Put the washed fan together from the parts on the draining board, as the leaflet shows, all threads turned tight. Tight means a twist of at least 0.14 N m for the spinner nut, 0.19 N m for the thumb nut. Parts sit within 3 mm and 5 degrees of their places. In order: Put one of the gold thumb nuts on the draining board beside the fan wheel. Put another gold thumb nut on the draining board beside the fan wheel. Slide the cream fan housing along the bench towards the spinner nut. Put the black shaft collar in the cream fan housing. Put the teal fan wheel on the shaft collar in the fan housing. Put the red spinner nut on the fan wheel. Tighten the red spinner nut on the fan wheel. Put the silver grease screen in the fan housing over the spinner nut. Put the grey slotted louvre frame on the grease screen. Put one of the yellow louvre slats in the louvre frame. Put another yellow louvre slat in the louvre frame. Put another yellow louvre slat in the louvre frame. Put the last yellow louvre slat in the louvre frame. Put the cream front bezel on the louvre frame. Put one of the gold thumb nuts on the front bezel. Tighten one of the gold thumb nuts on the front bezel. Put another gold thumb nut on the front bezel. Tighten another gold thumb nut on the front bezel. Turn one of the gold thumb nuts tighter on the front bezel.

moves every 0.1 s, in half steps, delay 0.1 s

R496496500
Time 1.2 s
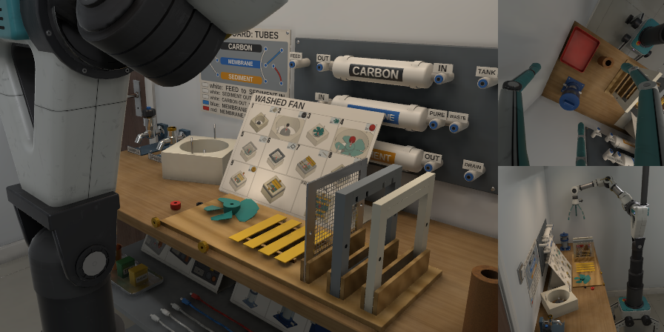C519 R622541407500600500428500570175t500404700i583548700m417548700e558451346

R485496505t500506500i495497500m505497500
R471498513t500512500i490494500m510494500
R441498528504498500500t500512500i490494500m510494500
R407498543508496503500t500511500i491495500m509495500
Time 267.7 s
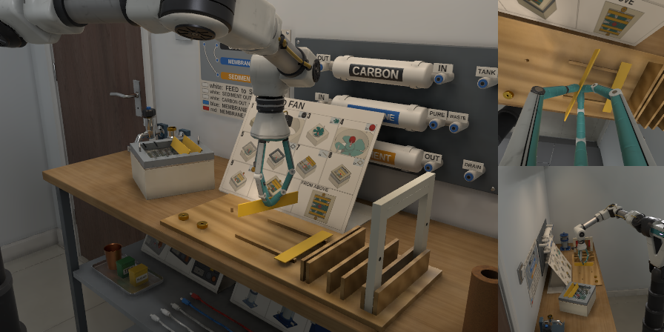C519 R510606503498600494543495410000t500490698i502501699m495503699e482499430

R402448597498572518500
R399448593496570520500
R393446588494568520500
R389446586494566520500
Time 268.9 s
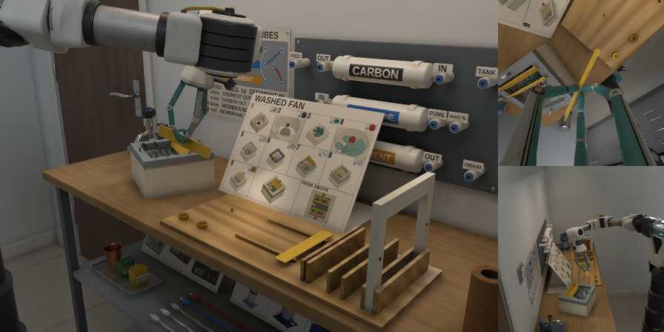C519 R456583551472596503442485420000t500490698i502501699m495503699e489517461

R405488593498544476500
R407494585501544468500
R412502578504544462500
R417506570504544456500
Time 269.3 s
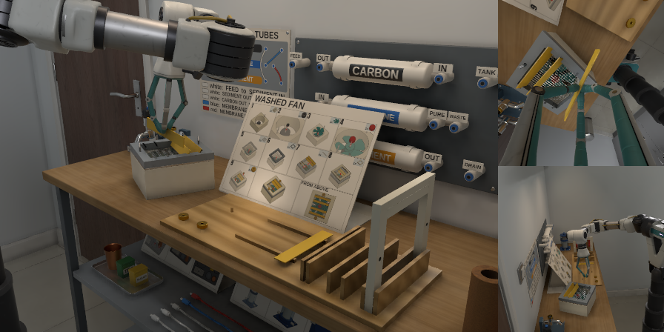C519 R441581567485599506422492438000t500490698i502501699m495503699e487521483

R420512561509544453500
R427518553513542453500
R438530538512534459500e451498608
R455542526511524469500e460494579
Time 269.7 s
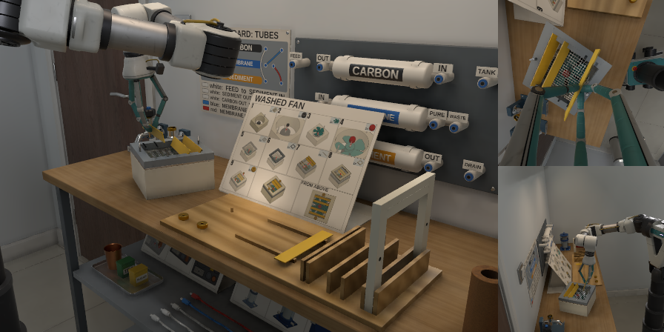C519 R429584579513599510410516459000t500490698i502501699m495503699e479524507

R475546514506514480500e475494546
R489546505
R496536500
R498524498
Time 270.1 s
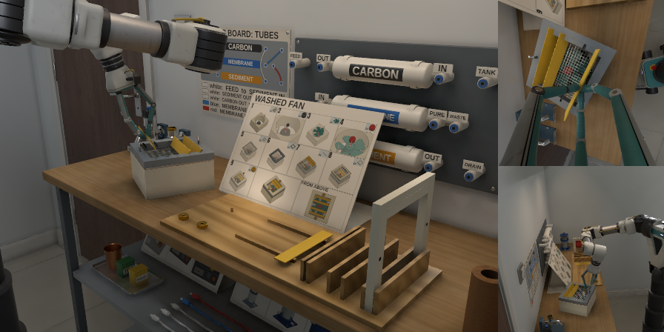C519 R425591582528595512410531470000t500490698i502501699m495503699e474523518

hold
hold
hold
hold
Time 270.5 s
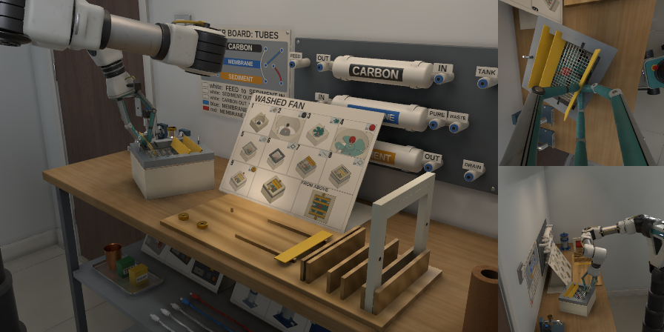C519 R425594582528595512409530470000t500490698i502501699m495503699e474525518

R496502498
R496504496
R496506496500500498500
R496504496
R494504495
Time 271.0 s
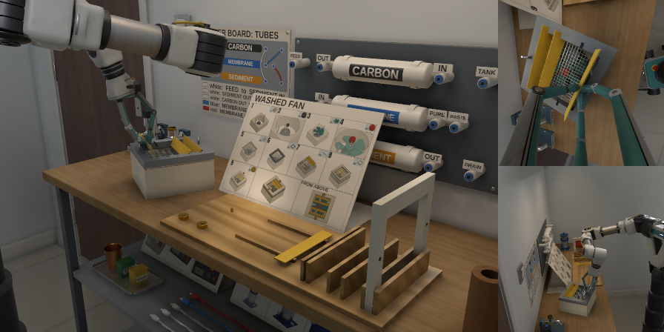C519 R425595582529595512410531470000t500490698i502501699m495503699e473525518

hold
hold
hold
R498498500502498500500t500511496i483491492m516491493
Rt500510497i485492493m514492494
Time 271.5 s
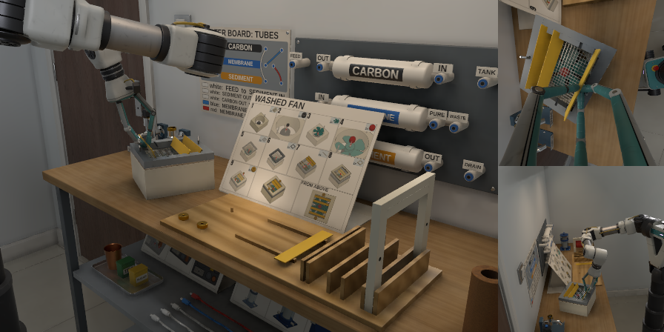C519 R425596582529595512410531470000t500490698i502501699m495503699e473526518

R498502500t500509497i486492493m513493494
R498506498i487493494m513493495
R498508500t500508497m512494495
R500510500
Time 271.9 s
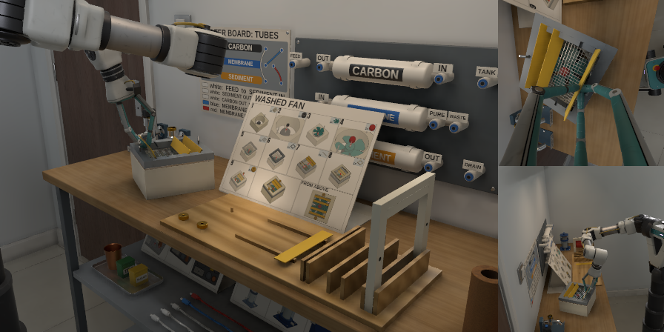C519 R425596582529595513410531470000t500490699i502501699m494503699e474526517

R500508500t500507498i488493495m511494495
R500508500
hold
Ri488494495
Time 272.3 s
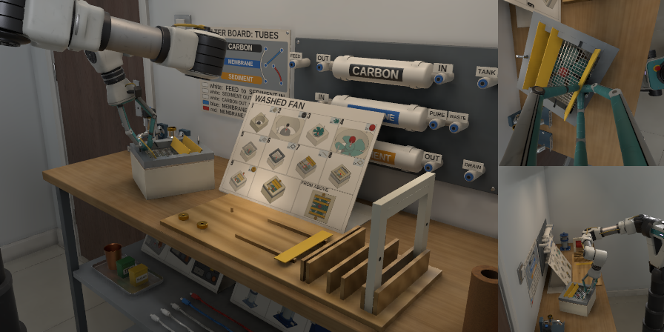C519 R425598582529595513410531470000t500490699i502501700m494503699e473527517

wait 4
R496498498
hold
Ri489494495
Rm511495496
